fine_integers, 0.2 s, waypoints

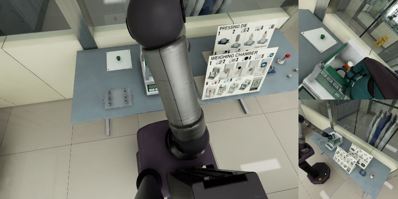R 516 -7 227, 2 3 -100, 98 21 2, 4, tips 15 36 124, 22 56 126, 4 53 125, -13 50 122, -28 51 109. Base. Camera 3 145 846, 42 -7 -91, -16 -99 0
51550,-724,22725,-19715,-24375,-515,397,1521,3580,12450,2212,5609,12644,442,5345,12504,-1261,4994,12154,-2778,5088,10875,0,0,0

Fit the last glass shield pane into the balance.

51555,-736,20489,-19719,-24386,-532,0,1492,5414,11772,2031,4420,12178,462,4912,12253,-1192,4780,12096,-2764,5076,10870,3,11,-1
